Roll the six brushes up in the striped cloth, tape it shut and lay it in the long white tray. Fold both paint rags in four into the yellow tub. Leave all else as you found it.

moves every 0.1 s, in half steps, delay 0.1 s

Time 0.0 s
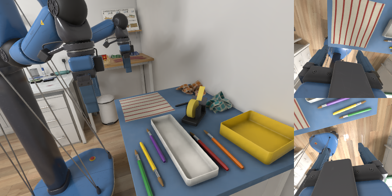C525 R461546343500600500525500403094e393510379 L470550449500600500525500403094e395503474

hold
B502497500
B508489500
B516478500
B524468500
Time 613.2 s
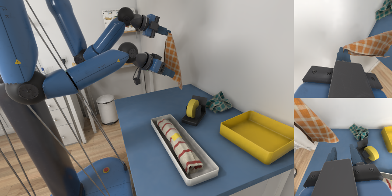C525 R523553418570552549557501418043e418530345 L530510458585539535464592485002e413530452

R478524500518490476500 L511492494500492502500
R480522500518490476500 L511494494498492502500
R484514501512492481500 L507496496498494500500
R490510500508496488500 L504498499500496500500
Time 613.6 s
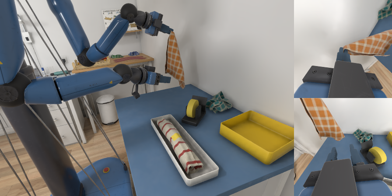C525 R518558418574532559562501422043e409529340 L532509456582540541464592482002e419529450

R492508502506498491500 L504498499500496500500
R489508504506496491500 L504498497
R490508502507496493500 L504498497500498502500
R495506497505498493500 L502498498500496502500
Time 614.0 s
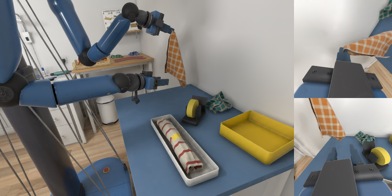C525 R516560418574524563564500424043e408528339 L533509456581540543464591481002e421528449

L500498498500498500500
R500500498 L500500500
hold
hold
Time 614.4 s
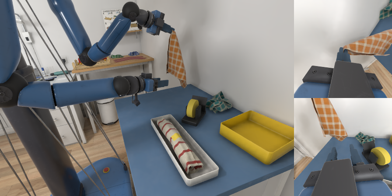C525 R516561418575521563565500424043e407528339 L533508456580541544464591480002e422528449

hold
hold
hold
hold
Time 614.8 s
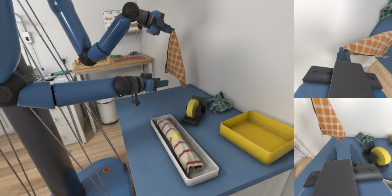C525 R516561418574521563565500424043e407528339 L533508456580541544464591480002e422528449

hold
hold
hold
hold
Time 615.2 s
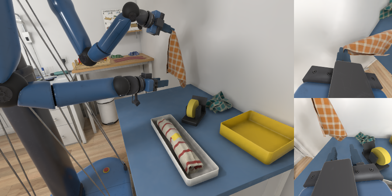C525 R516561418574521563565500424043e407528339 L533508456580541544464591480002e422528449

hold
hold
hold
hold
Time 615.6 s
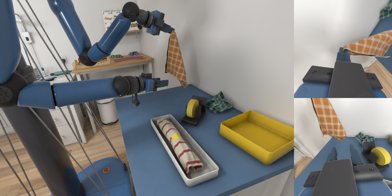C525 R516561418574521563565500424043e407528339 L533508456580541544464591480002e422528449

hold
hold
hold
hold
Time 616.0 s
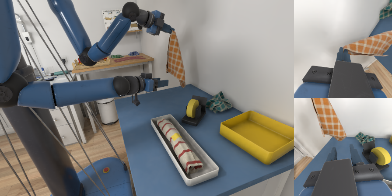C525 R516561418574521563565500424043e407528339 L533508456580541544464591480002e422528449

hold
hold
hold
hold
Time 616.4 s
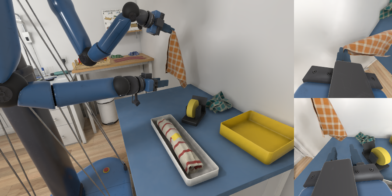C525 R516561418574521563565500424043e407528339 L533508456580541544464591480002e422528449

hold
hold
hold
hold
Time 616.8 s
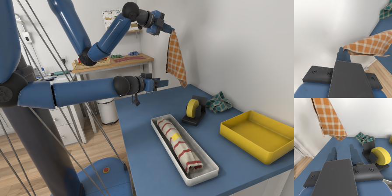C525 R516561418574521563565500424043e407528339 L533508456580541544464591480002e422528449

hold
hold
hold
hold
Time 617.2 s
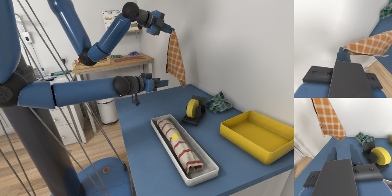C525 R516561418574521563565500424043e407528339 L533508456580541544464591480002e422528449

hold
hold
hold
hold
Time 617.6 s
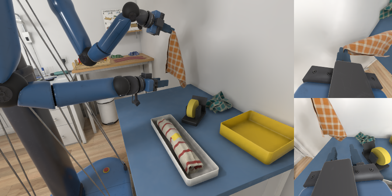C525 R516561418574521563565500424043e407528339 L533508456580541544464591480002e422528449

hold
hold
R500502508502492502497
R502502518506484501500
R504500522508480498500
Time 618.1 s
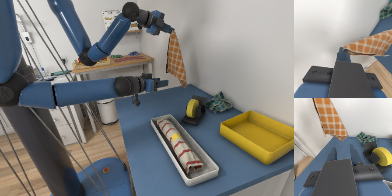C525 R516561419572521567568501427043e407528339 L533508456580541544464591480002e422528449

R505498524510478498496
R503498526512474498494
R504498528512472500500
R504500528510472500500
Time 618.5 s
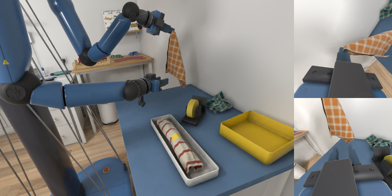C525 R517561425558514580580506441034e412530344 L533508456580541544464591480002e422528449

R502500528510474500500
R502500528510476500496
R504500528509480502500
R506500527507484505500
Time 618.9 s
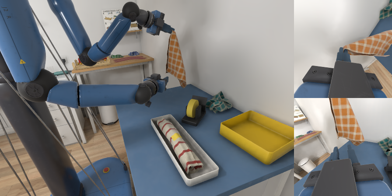C525 R517561431542507591590510458030e421531349 L533508456580541544464591480002e422528449

R504498528507484505500
R504498528507484505497
R504500528507486507500
R504500530507486507500
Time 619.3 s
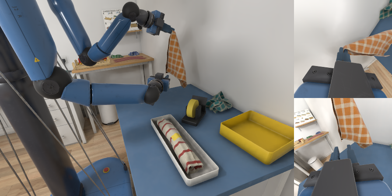C525 R518561437530502595594515470027e430531353 L533508456580541544464591480002e422528449

R504500532507486505500
R504500532507486505497
R504500530507486505500
R504498528507486505500
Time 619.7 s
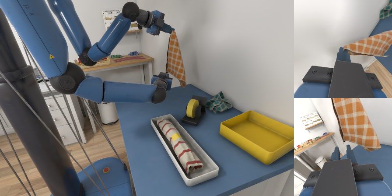C525 R519561444520498598596521481024e439530357 L533508456580541544464591480002e422528449

R501498516
R501498504
hold
hold
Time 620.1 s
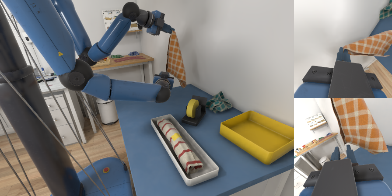C525 R520561447515496599596523486024e445529359 L534508456580541544464591480002e422528449

hold
hold
R502500510
R504498518
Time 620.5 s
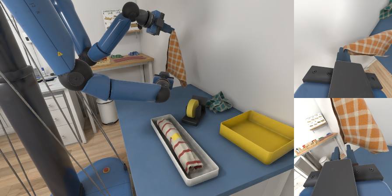C525 R520561447515496599596523486024e445529359 L533508456580541544464591480002e422528449

R502496522
R502496522
R504496520
R504496518
